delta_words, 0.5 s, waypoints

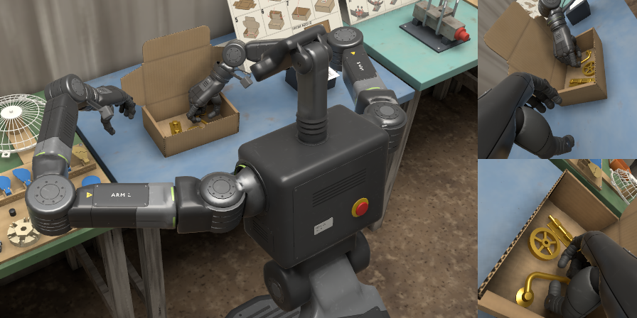R -60 1196 1397, 0 100 0, -88 0 -48, 10, tips 17 30 107, 17 66 108, 6 44 73, -10 41 64, -22 39 58. L -268 1057 1220, 10 98 15, -58 18 -80, 50, tips 15 -14 124, 21 -79 125, 4 -80 126, -12 -79 122, -27 -82 109. Base. Camera 1211, 2 69 72, 100 -3 0

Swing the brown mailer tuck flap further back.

R right 8 up 90 away 4 cw 1 tipleft 1 open 5t500494500i500504500m500500501r500500502l500500501 L right 0 tipaway 0 open 1t500500500i500500501m500500500r500500500l500500500 B500500500
